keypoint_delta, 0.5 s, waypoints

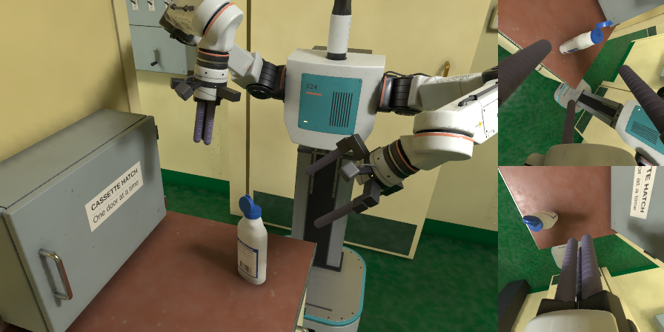R -97 354 743, -16 98 -9, -93 -18 -31, 10. L 157 427 614, -62 72 31, -46 -65 60, 116. Camera 707, 0 50 87, 100 -1 0

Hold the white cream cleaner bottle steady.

R606562439477496483497492469 L441652472539388557398430564
